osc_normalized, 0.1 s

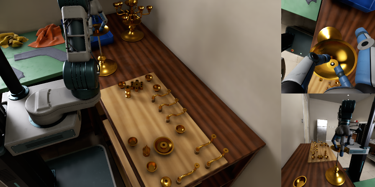R 350 406 266, 0 0 -100, 94 -34 0, 19, tips 0 -4 156, 98 0 156, 0 34 157, -98 0 156. Base. Camera 223 -657 853, 24 65 -72, 94 -35 -1

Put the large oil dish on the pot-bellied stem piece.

[0.000, -0.002, -0.015, 0.000, 0.000, 0.000, 0.95, 0.000, 0.000, 0.000, 0.000, 0.000, 0.000, 0.000, 0.000, 0.000, 0.000, 0.000, 0.000, 0.000, 0.000, 0.000]
